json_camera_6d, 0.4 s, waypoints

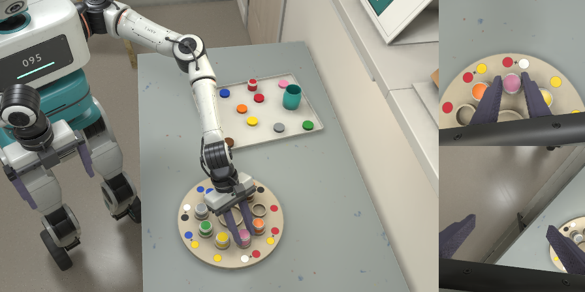R -357 91 967, -1 63 78, 79 -48 39, 128. L 67 242 1168, 28 85 45, -79 47 -39, 35. Camera 1123, 1 -63 -78
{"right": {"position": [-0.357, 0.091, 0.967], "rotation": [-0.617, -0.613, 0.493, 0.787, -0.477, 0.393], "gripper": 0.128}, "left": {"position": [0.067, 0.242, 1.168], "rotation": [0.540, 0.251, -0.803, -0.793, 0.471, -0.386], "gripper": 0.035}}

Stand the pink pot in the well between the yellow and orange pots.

{"right": {"position": [-0.356, 0.090, 0.967], "rotation": [-0.618, -0.612, 0.493, 0.786, -0.477, 0.393], "gripper": 0.128}, "left": {"position": [0.068, 0.249, 1.176], "rotation": [0.533, 0.251, -0.808, -0.798, 0.466, -0.382], "gripper": 0.045}}
